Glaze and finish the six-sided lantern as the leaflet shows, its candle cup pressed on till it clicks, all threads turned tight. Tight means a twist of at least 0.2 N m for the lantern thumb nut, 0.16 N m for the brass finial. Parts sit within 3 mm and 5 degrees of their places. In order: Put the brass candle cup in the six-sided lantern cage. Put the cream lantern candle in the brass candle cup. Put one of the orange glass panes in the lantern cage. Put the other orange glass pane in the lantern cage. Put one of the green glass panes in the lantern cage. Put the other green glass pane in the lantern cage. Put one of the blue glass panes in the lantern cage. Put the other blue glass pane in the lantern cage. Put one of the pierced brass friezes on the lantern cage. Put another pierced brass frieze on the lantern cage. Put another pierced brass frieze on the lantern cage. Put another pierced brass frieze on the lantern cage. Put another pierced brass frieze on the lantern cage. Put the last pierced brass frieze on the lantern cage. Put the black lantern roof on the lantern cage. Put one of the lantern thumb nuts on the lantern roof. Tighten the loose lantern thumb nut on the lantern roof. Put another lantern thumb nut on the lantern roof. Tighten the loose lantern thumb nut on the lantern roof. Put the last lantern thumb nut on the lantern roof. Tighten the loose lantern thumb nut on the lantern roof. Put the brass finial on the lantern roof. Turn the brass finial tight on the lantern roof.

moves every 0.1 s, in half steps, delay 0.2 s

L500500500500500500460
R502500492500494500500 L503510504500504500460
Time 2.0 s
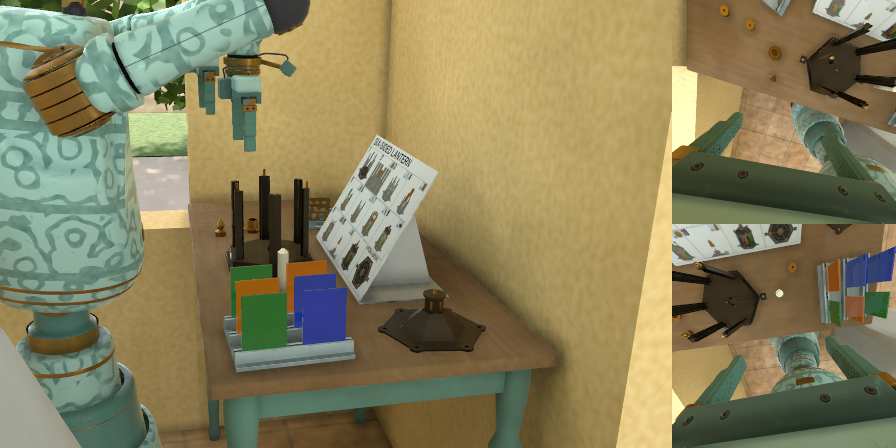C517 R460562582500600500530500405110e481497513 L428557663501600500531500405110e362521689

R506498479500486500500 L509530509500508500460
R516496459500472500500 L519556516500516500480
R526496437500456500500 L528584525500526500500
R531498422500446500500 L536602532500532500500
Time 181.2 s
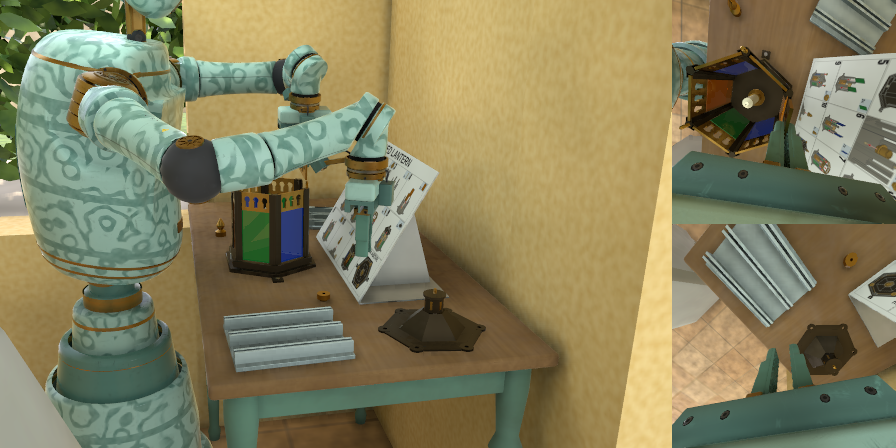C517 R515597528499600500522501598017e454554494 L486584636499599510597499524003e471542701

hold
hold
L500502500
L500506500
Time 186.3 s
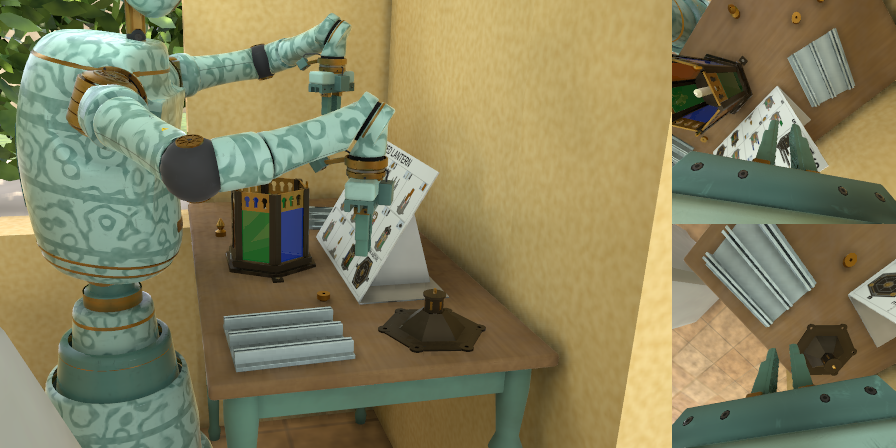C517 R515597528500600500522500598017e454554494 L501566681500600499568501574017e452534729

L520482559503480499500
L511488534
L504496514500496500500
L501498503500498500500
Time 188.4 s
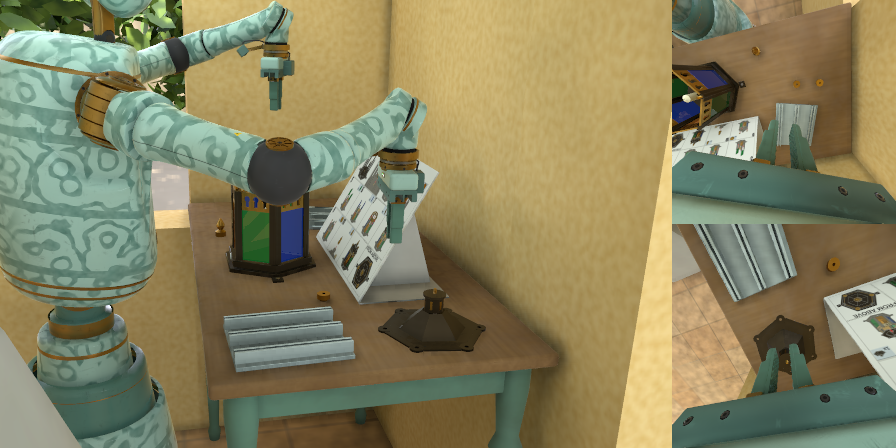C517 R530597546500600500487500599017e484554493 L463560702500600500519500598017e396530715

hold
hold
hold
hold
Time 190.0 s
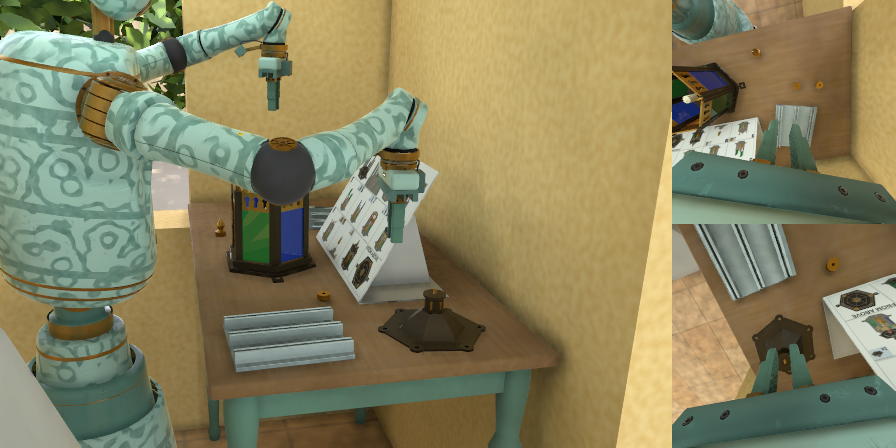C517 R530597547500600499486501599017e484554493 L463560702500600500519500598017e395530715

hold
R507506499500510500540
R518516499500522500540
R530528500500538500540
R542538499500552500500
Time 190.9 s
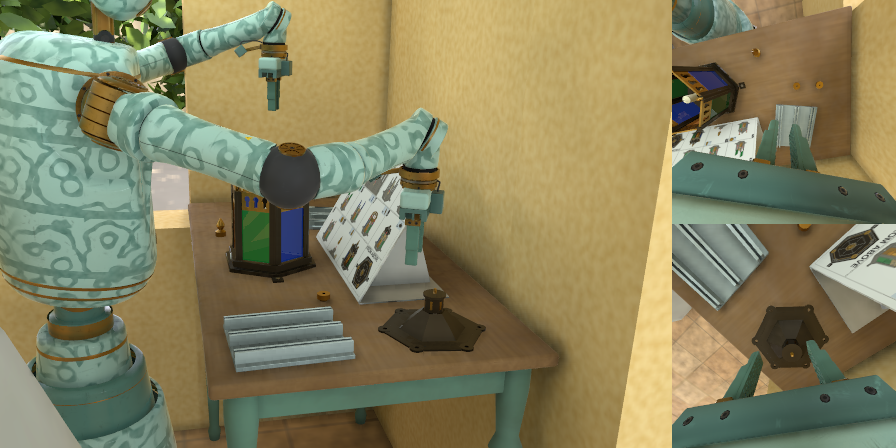C517 R541606546499600500529500596062e487557498 L463560702500600500519500598017e395530715

R535530500501544498500
R522520499501530498500
R512508499
R503502499500504500500
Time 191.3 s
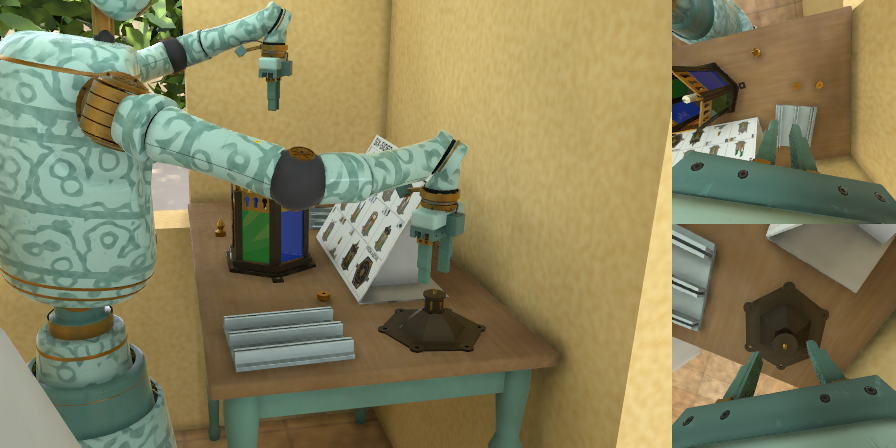C517 R549614546499600500562501579062e489560506 L463560702500600500519500598017e395530715

hold
hold
R496514498499500497500
R495532498
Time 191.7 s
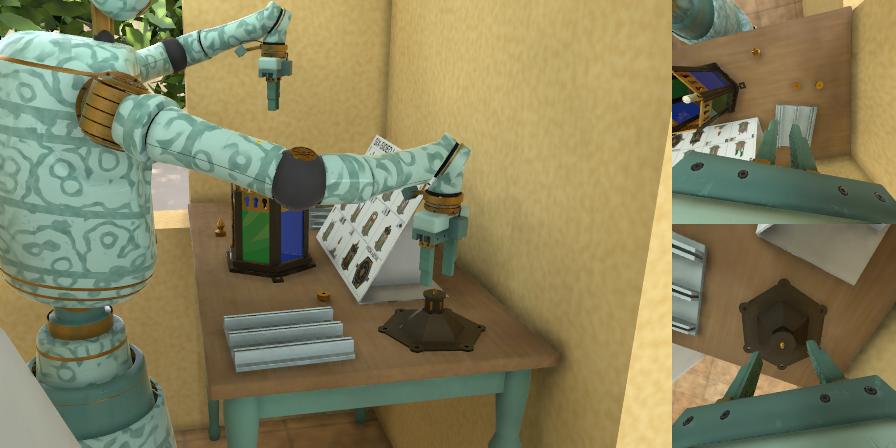C517 R550615546499600500565501576062e489560507 L463560702500600500519500598017e395530715

R496542498
R500540500
R500528500
R498514499
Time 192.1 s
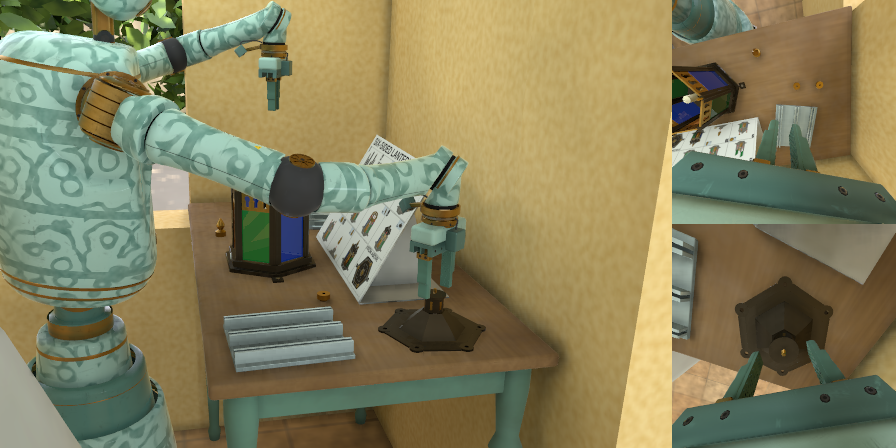C517 R549622545500600499565501576062e489563507 L463560702500600500519500598017e395530715

hold
hold
hold
R500498500500500500460
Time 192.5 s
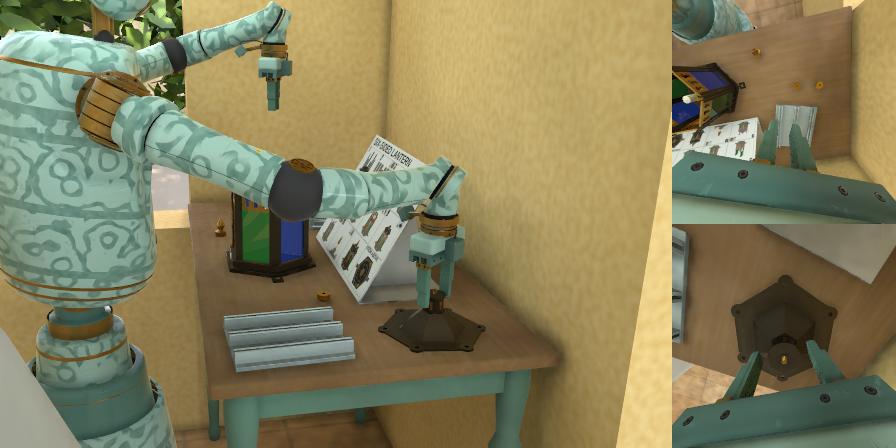C517 R549625545500600499565501576062e488565508 L463560702500600500519500598017e395530715

R500498500500500500460
R500500500500500500460
hold
hold
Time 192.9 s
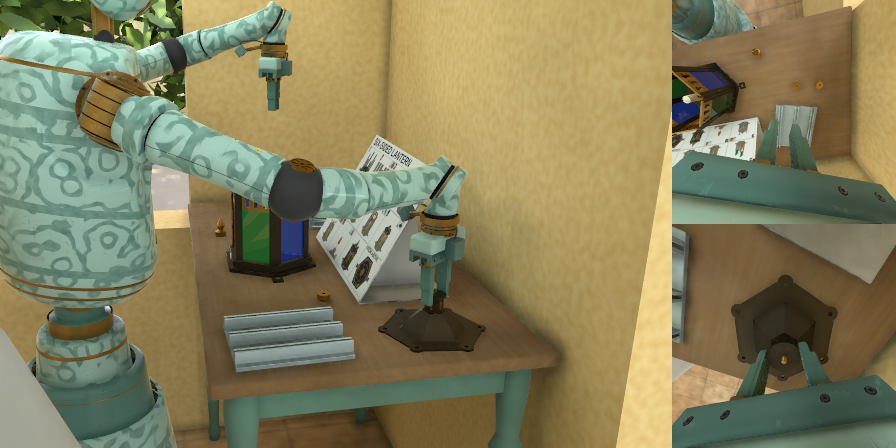C517 R549625545500600499565501576041e488564508 L463560702500600500519500598017e395530715

hold
R498476499
R498450499500498500500
R498414499500492500500
R497386501500488500500
R496368505501486498500
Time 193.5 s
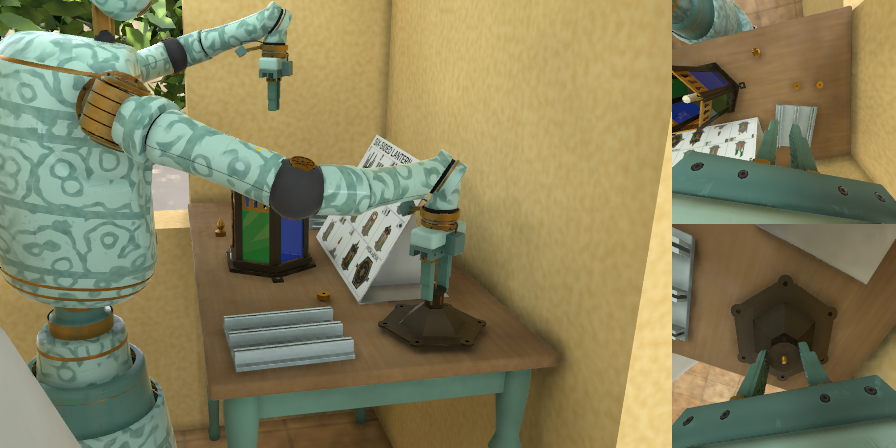C517 R549621545500600499565501576041e489563507 L463560702500600500519500598017e395530715

R494364504501484498500
R491364505500484500500
R488364508500484500500
R480364515500482500500
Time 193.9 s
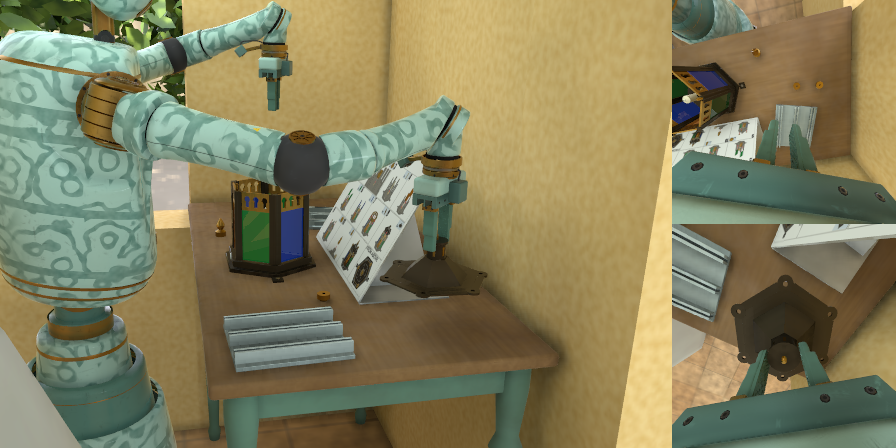C517 R549596546500600499557501582041e490552505 L463560702500600500519500598017e395530715

R468374523500480500500
R445406541501480498500
R422442560501482498500e494452493
R403478571500482500500e494464493
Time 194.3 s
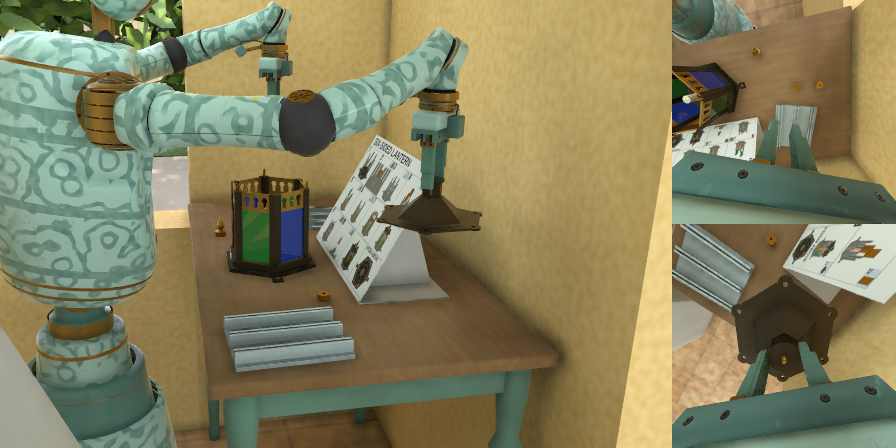C517 R545569549500600499546501589041e492537507 L463560702500600500519500598017e395530715

R397500577499484502500e497478501
R393510580499484502500
R393510580501484503500
R392510582502484501500
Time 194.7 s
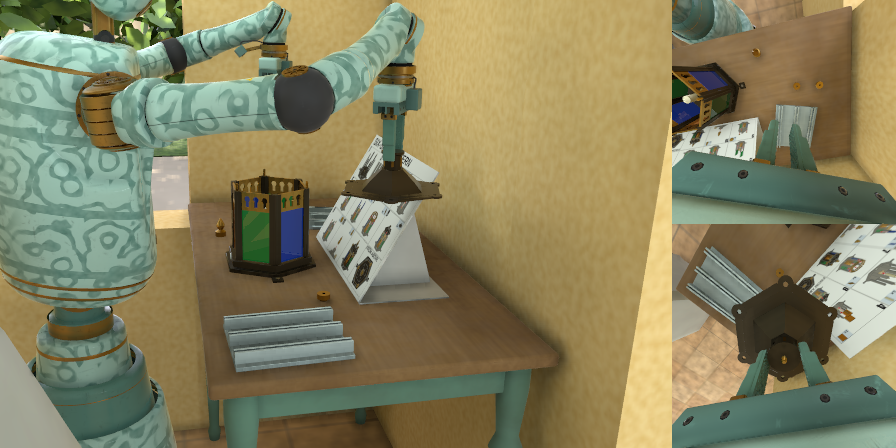C517 R527563563501600499534501594041e491530505 L463560702500600500519500598017e395530715

R393510580500486500500
R393510580499484502500
R393510580499484502500
R393510580500484500500
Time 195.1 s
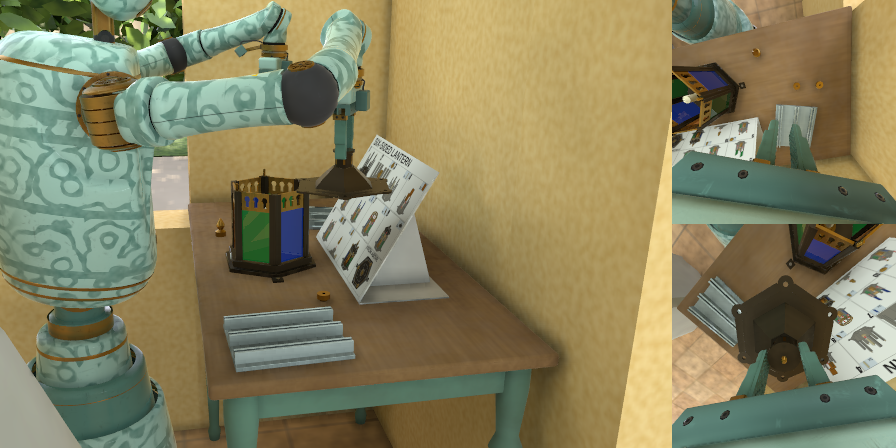C517 R505566581501600499524501597041e492529512 L463560702500600500519500598017e396530715

R393510580502484501500
R397510577502486501500
R406510570500486500500e496498588
R427506553500490500500e494504574
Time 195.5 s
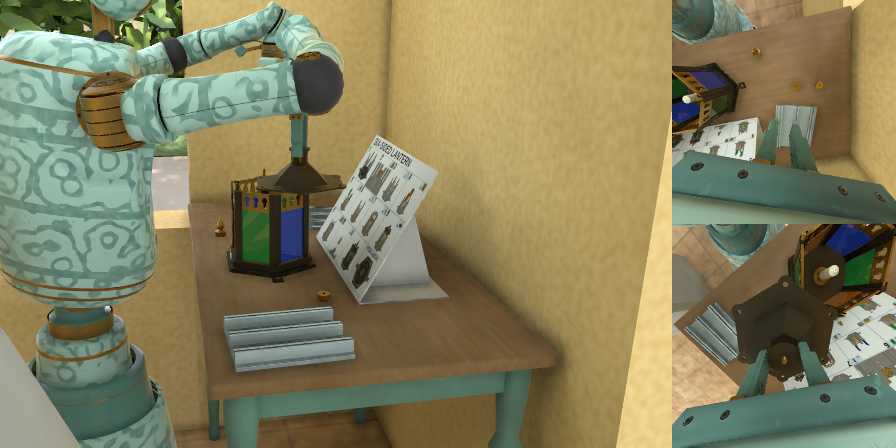C517 R483569598500600499512501599041e494527528 L463560702500600500519500598017e396530715

R449504537500494500500e495506552
R475500517502496501500e496500524
R491496505
hold
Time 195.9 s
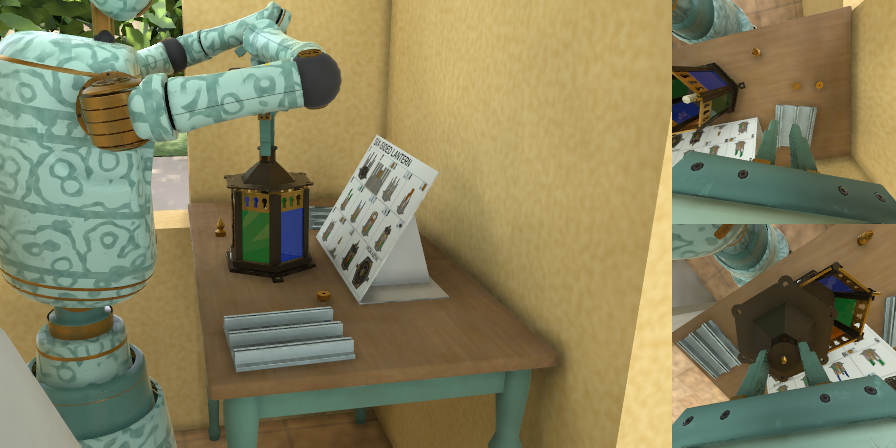C517 R468571610501600499505501600041e493527544 L463560703500600500519500598017e396530715

hold
R499498517
R499498537
R499498563499500502500
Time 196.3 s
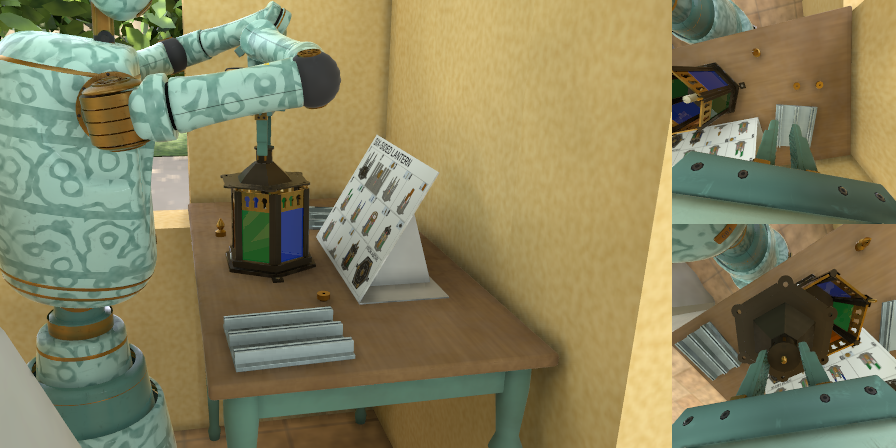C517 R467571610500600500504500600041e493527544 L463560702500600500519500598017e395530715

R500498581
R500500579
R499502563
R498506539
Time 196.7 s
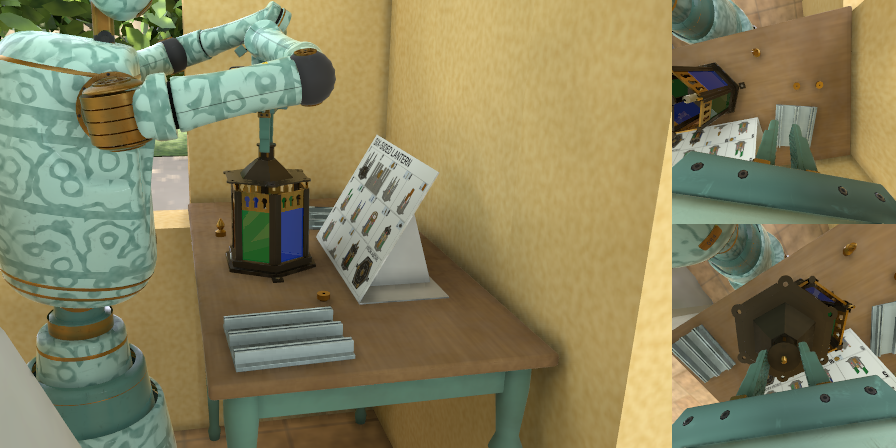C517 R467572623499600499504501600041e490527556 L463560702500600500519500598017e395530715

R500508520
R499506506
R499500502
hold
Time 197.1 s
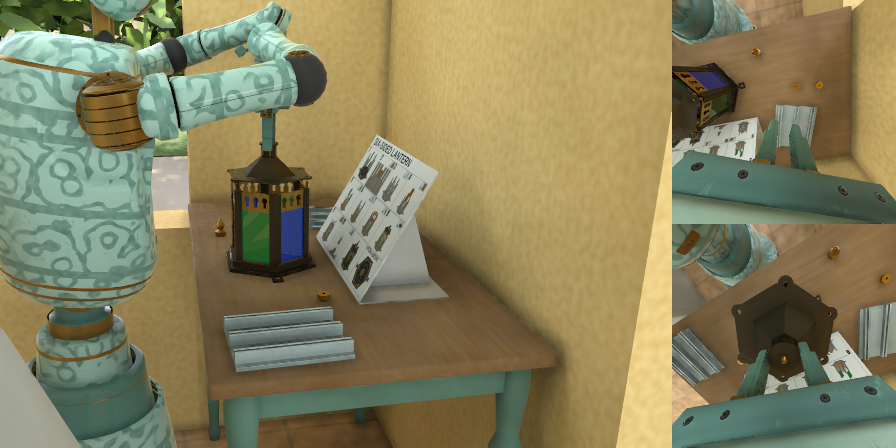C517 R467574632499600499504501600041e487529564 L463560703500600500519500598017e395530715

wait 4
R497494497
hold
R498496499
hold
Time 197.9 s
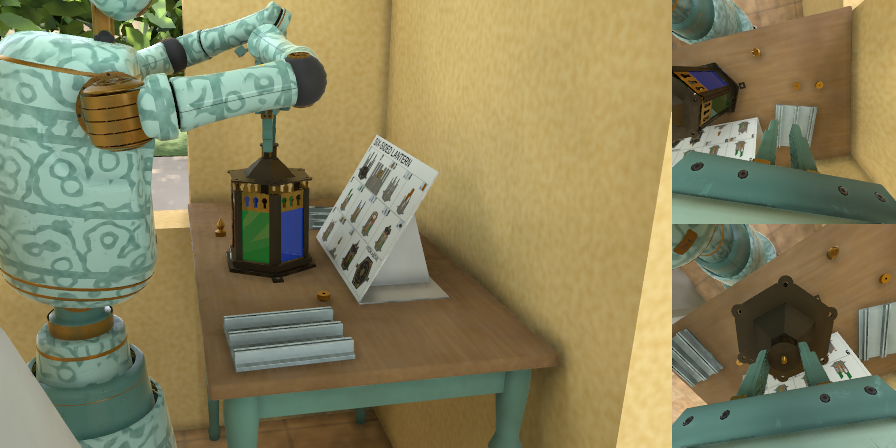C517 R467574632499600499504501600041e487529564 L463560703500600500519500598017e395530715

hold
R499498497
R499502497
R498506499
R500508500
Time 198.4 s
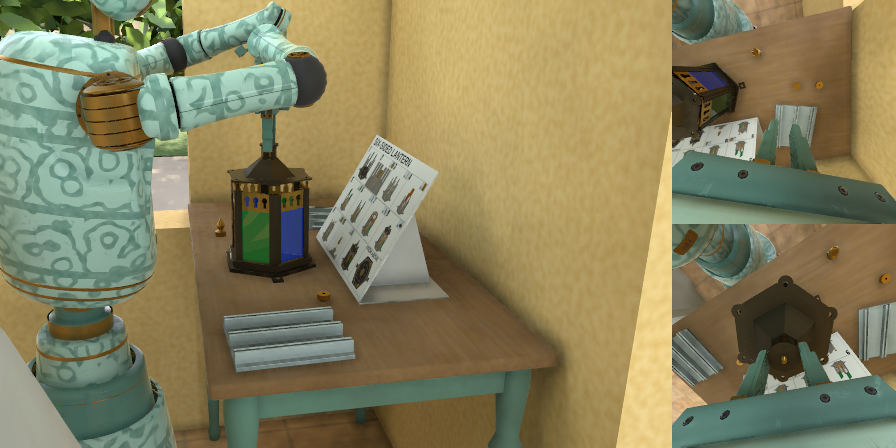C517 R467574632499600499504501600041e487529564 L463560703500600500519500598017e395530715

R500508500
R498506499
R498506499
R498506499
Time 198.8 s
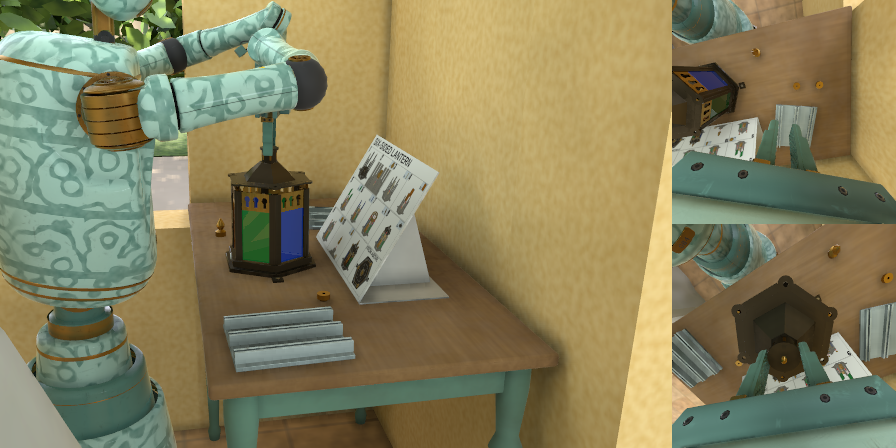C517 R467576632499600499504501600041e487531564 L463560703500600500519500598017e395530715

R498506499
R498506499
R499504497
hold
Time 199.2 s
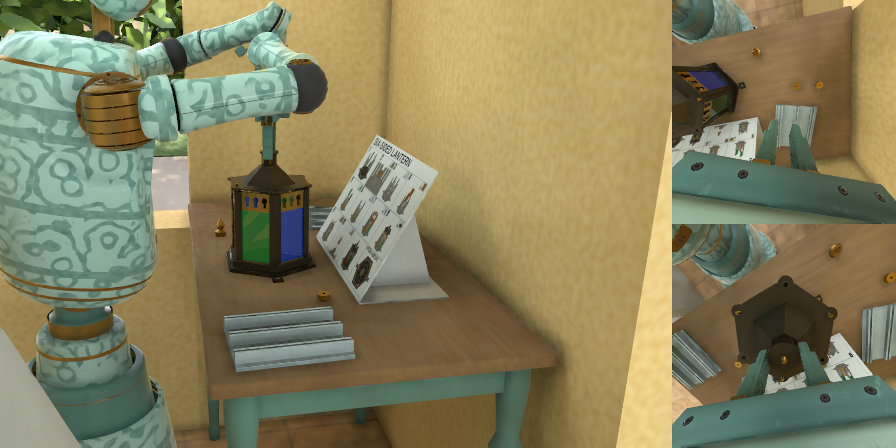C517 R467578632499600499504501600041e487532564 L463560703500600500519500598017e395530715

R498500499
hold
R498496499500500500500
hold
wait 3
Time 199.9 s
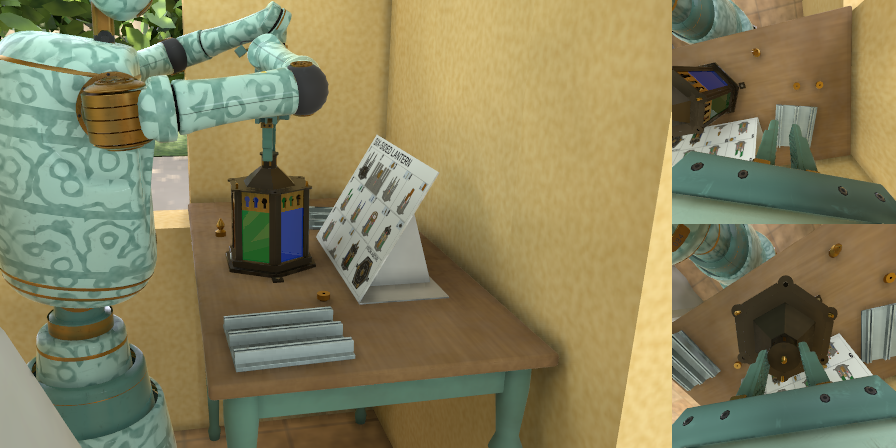C517 R467579632499600500504500600041e488533564 L463560703500600500519500598017e395530715

hold
R498500499500500500514
hold
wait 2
R500498500
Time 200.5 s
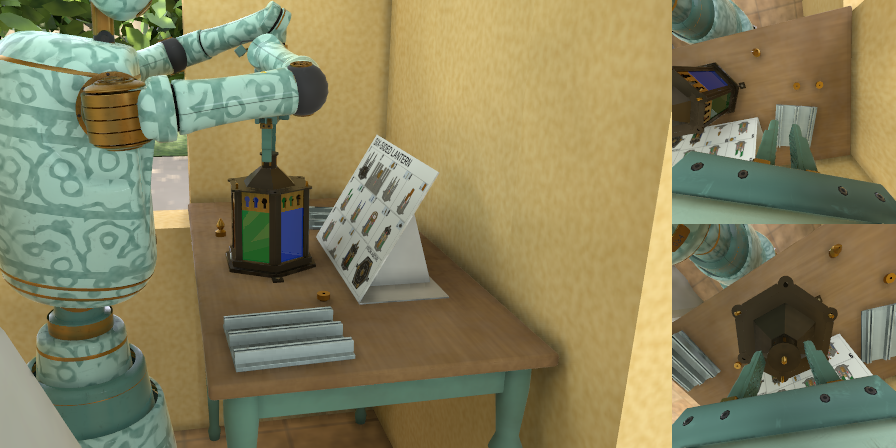C517 R467579632499600500504500600055e488533564 L463560703500600500519500598017e395530715

R498484499
R499464497500500500489
R504436491500506500500
R511416481498512499500
R526454457498514499500
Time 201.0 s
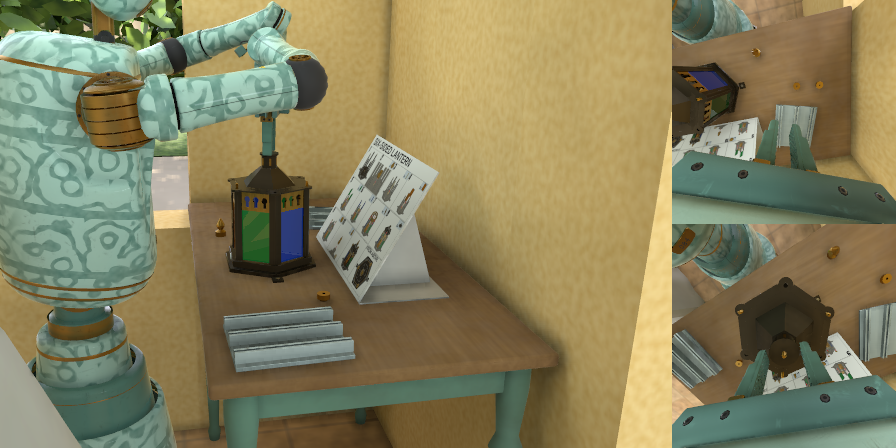C517 R467574632499600500504500600044e487530564 L463560703500600500519500598017e395530715

R540518428500516500500
R550564415499514502500
R551576413500514500500
R547576418500514500500
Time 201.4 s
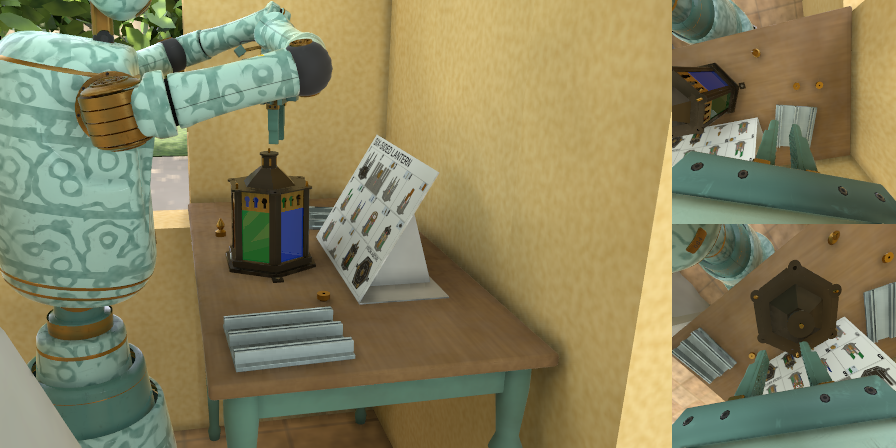C517 R474570621500600500515500599044e490523554 L463560703500600500519500598017e395530715

R546576420498512499500e516566413
R547576418498512499500
R549578417498514499500
R549576419500514500500
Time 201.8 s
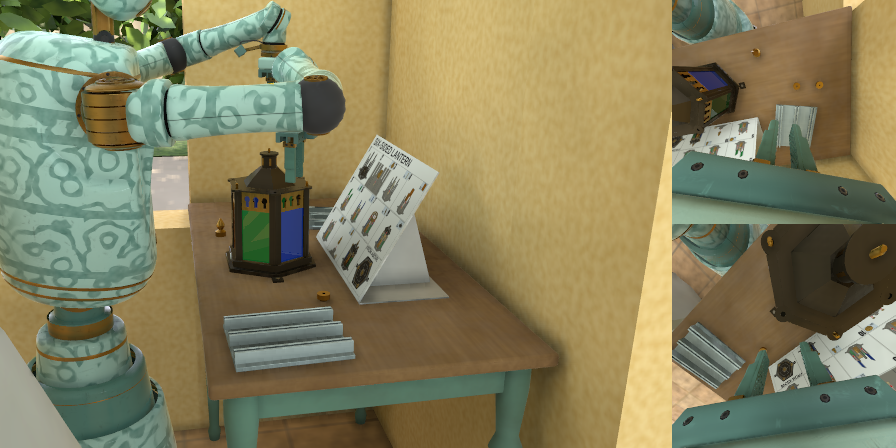C517 R484586603500600500524500597044e495536535 L463560703500600500519500598017e395530715

R546578420500512500500
R543582427500512500500
R539590436499510497500
R528598456499508497500
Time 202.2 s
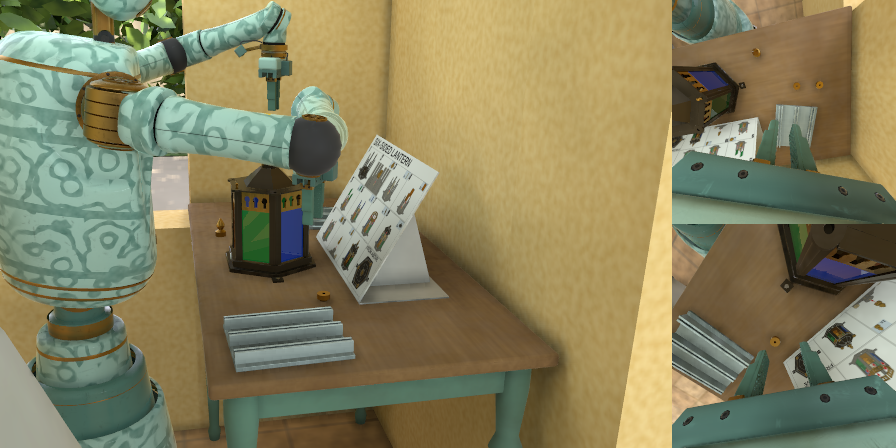C517 R494603586499600500534500594044e494549516 L463560702500600500519500598017e395530715

R515602476
R504582491
R499556497
R499528502
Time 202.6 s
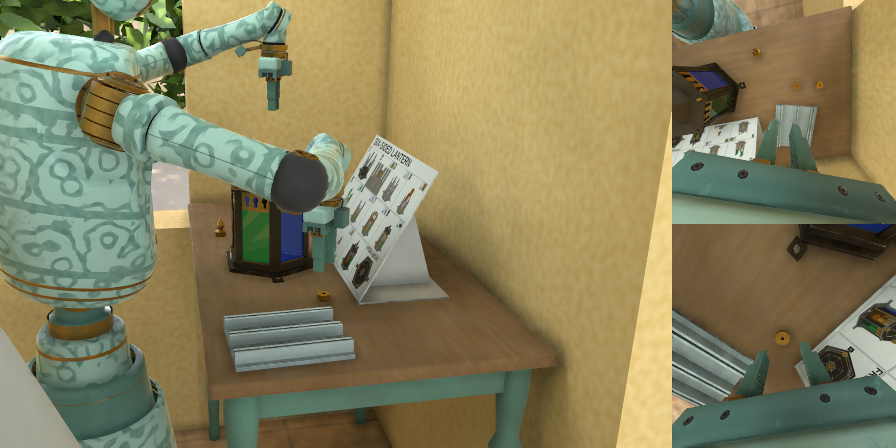C517 R499624577500600499538501592044e489561507 L463560702500600500519500598017e395530715

hold
hold
hold
hold
hold
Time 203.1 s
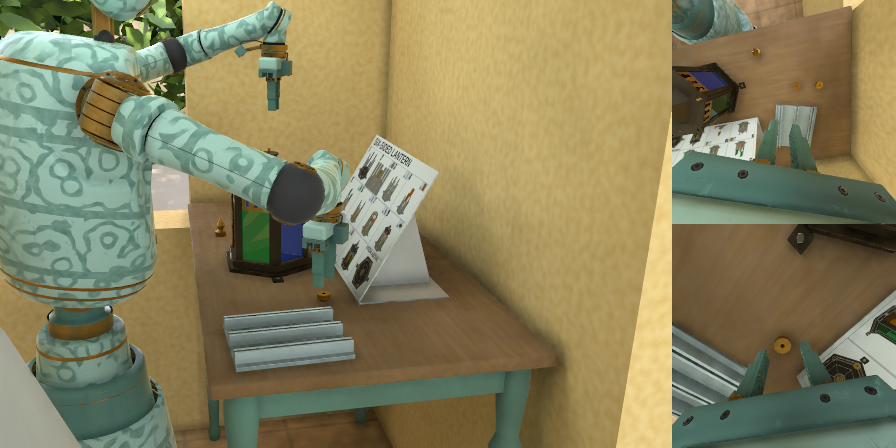C517 R499630578500600499538501592044e488566508 L463560702500600500519500598017e395530715

hold
R500500500
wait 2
R499512497502506501500
R501524494502510501500
R501532494
R499532497
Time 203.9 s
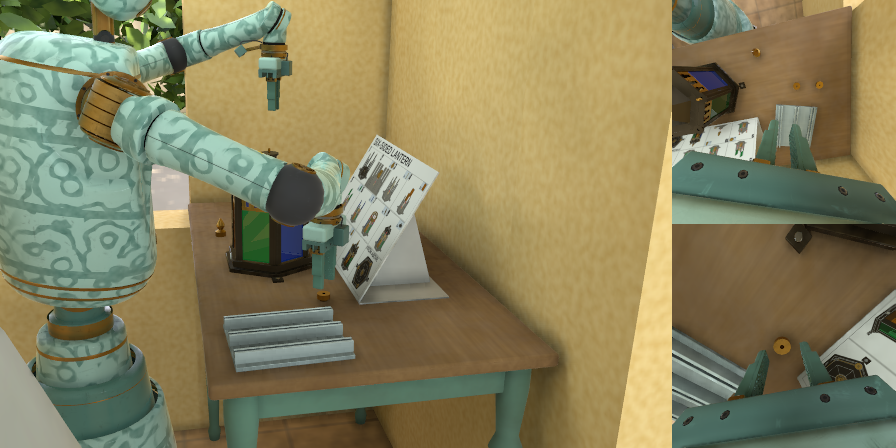C517 R499632577500600500541500591044e488566507 L463560703500600500519500598017e395530715

R497522501
R500512500
hold
hold
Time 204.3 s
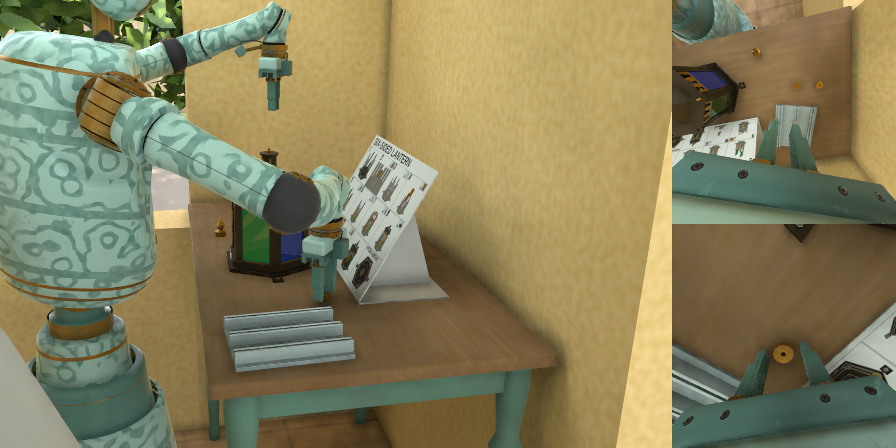C517 R500637577500600500542500591044e486569507 L463560702500600500519500598017e395530715

hold
R498498499500500500460
R498500499500500500460
R500500500500500500460
R500500500500500500490
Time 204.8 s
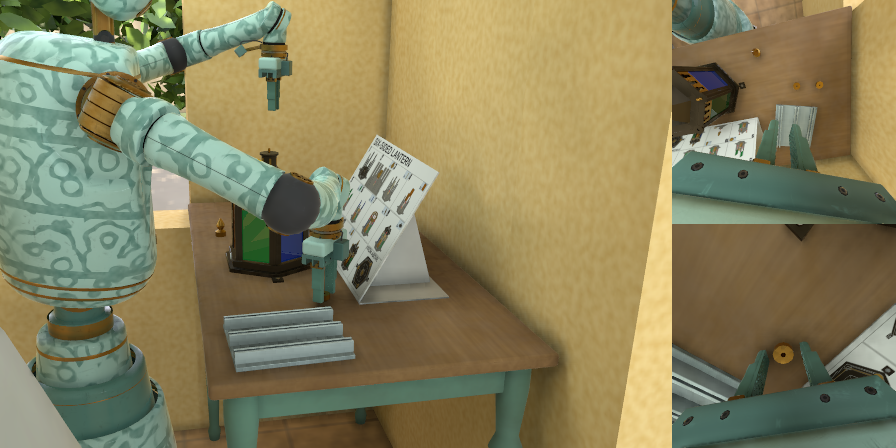C517 R500638577500600500542500591042e486570507 L463560702500600500519500598017e395530715

R500500500500500500490
R500500500500500500490
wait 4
R498478499
R498454499
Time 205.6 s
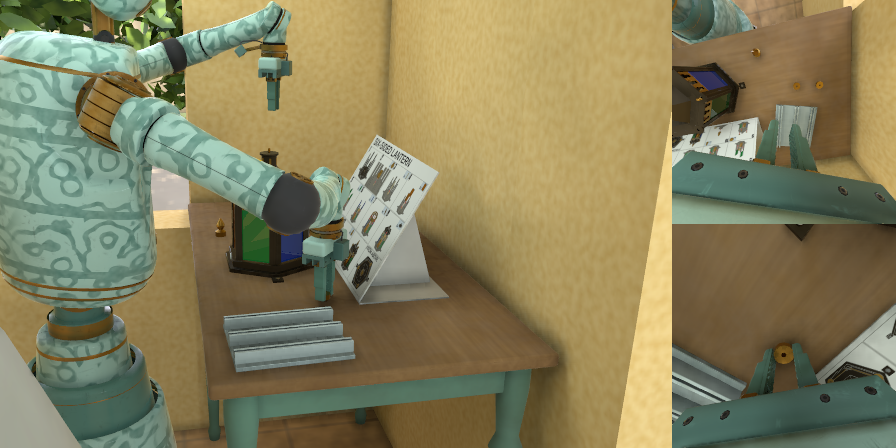C517 R500638577500600500542500591025e486570507 L463560702500600500519500598017e395530715

R499422502
R498396505
R496380509
R495378517
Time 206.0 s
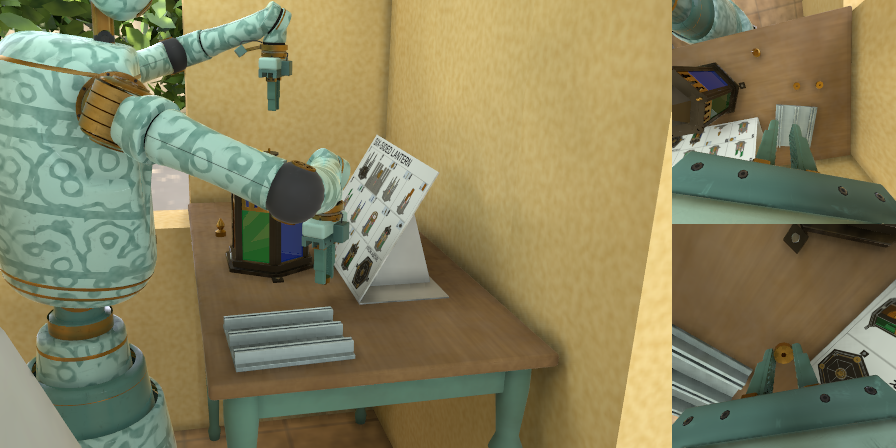C517 R499626577500600500542500591025e488565506 L463560702500600500519500598017e395530715

R490380533497500501500
R486388553
R480414581
R475438603
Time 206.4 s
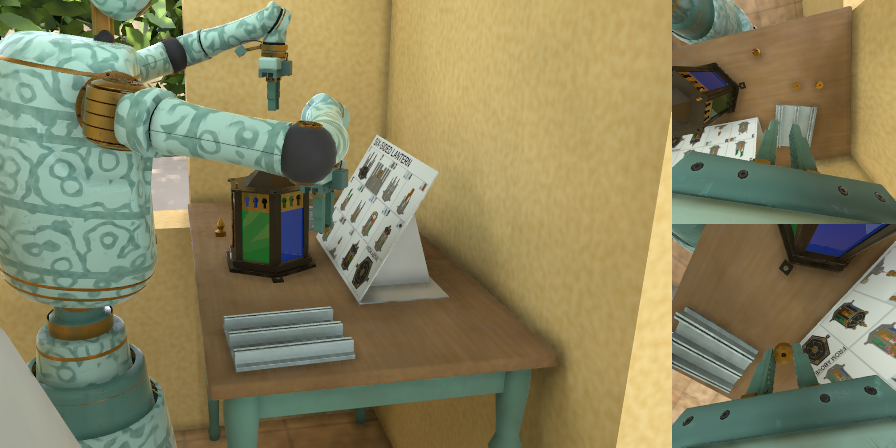C517 R498601583500600500542500591025e492550510 L463560702500600500519500598017e395530715

R471450616
R473454617
R473456612
R475460603e482478601
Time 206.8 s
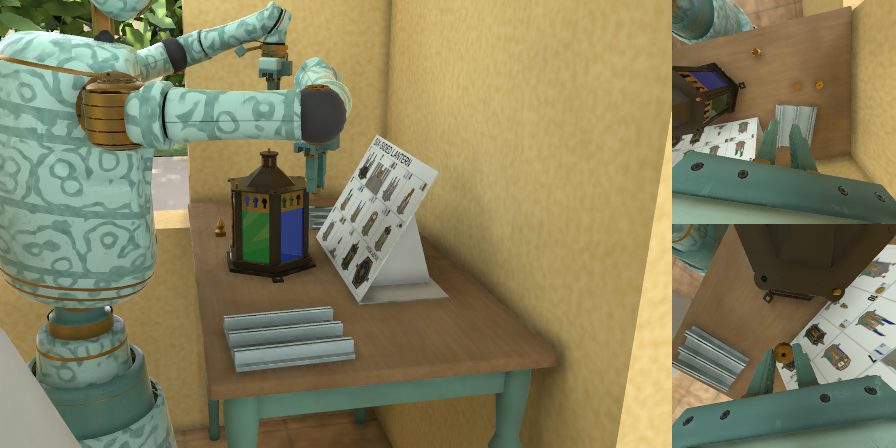C517 R493587604499600499542501591025e495539530 L463560703500600500519500598017e395530715

R481470579
R488480553
R493490525
hold
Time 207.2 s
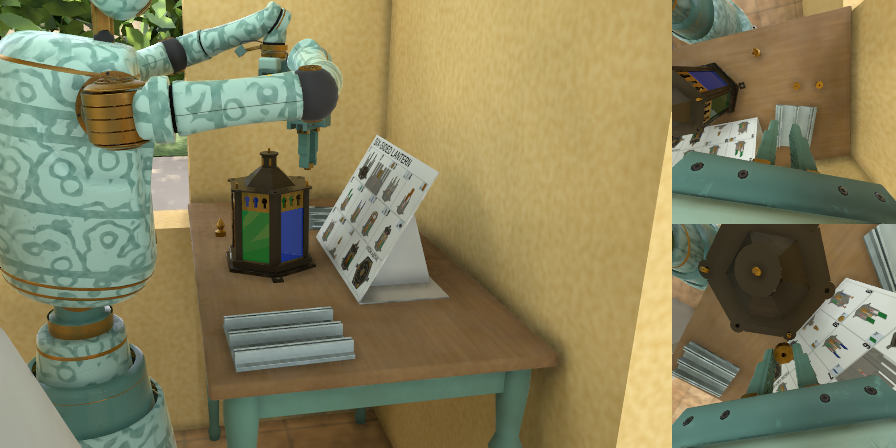C517 R489580624499600499542501591025e492534551 L463560703500600500519500598017e395530715

hold
hold
R500514500
R500530500
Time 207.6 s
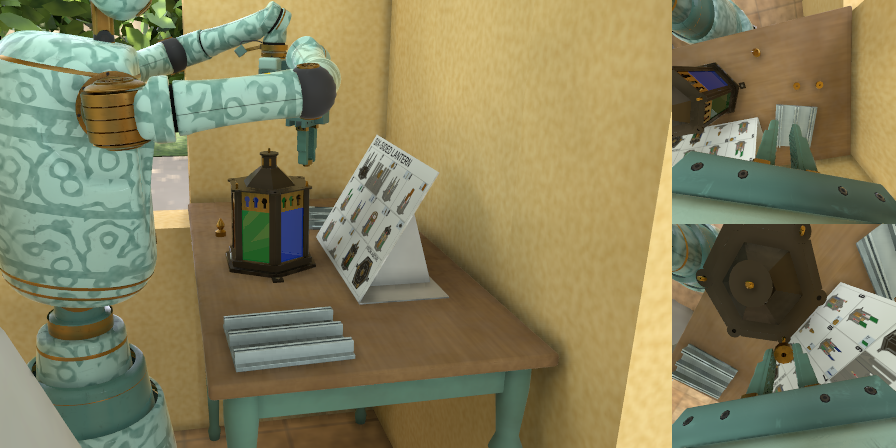C517 R488580626500600500542500591025e491533554 L463560702500600500519500598017e395530715

R499538497
R499532497
R499518497
R498506499
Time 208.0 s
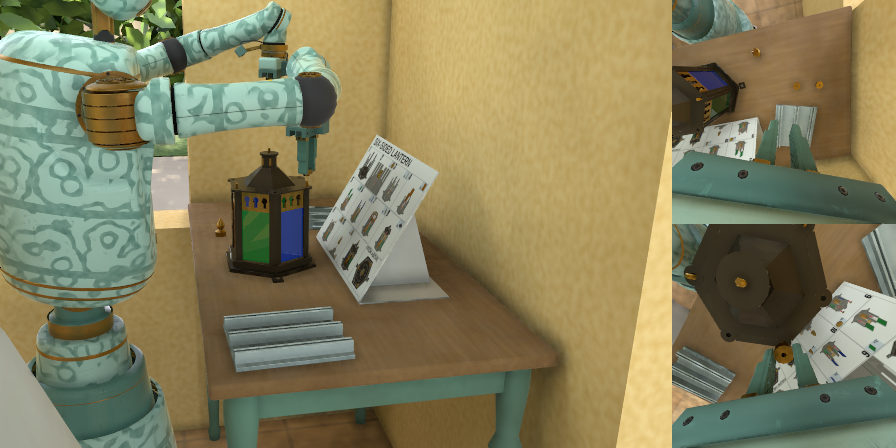C517 R488586626499600499542501591025e492536554 L463560703500600500519500598017e395530715

hold
hold
R500498500500494500500
R498500499500456500500
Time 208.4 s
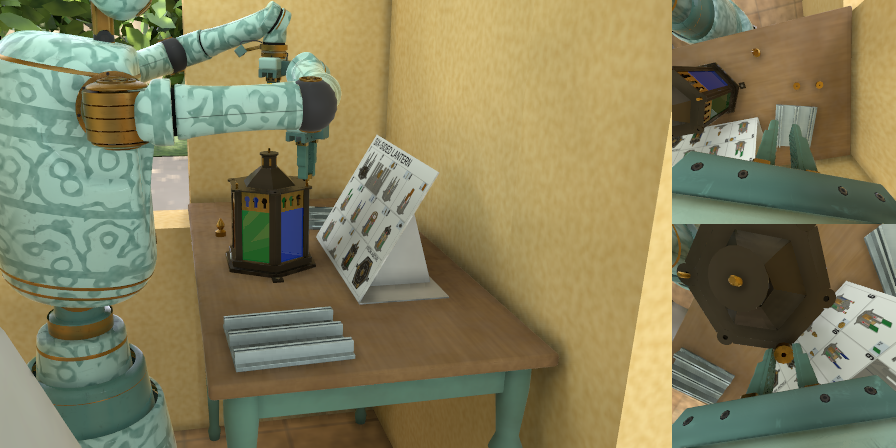C517 R488588626500600500542501591025e492538554 L463560703500600500519500598017e395530715

R498502499500416500500
R498504499501396498500
R500506500501392498500
R498506499500392500500
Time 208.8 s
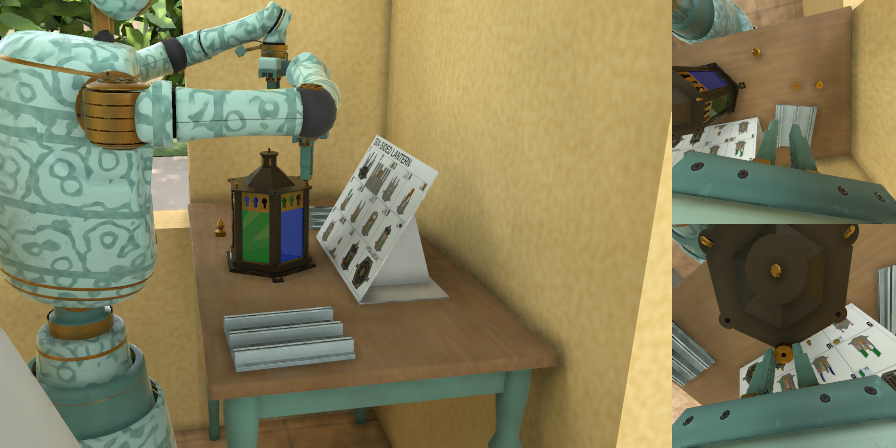C517 R488588626499600499503501600025e492541555 L463560703500600500519500598017e395530715

R501506498500392500500
R501506498500392500500
R500504500500394500500
R498500499500394500500
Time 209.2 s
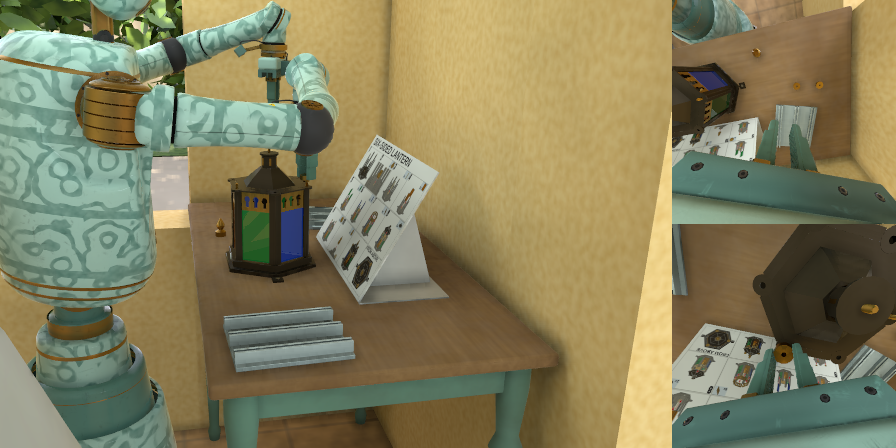C517 R489588625500600499430500572024e491549556 L463560702500600500519500598017e395530715

R498500499500392500500
R498502499500392500500
R500504500500408500500
R500506500500482500500
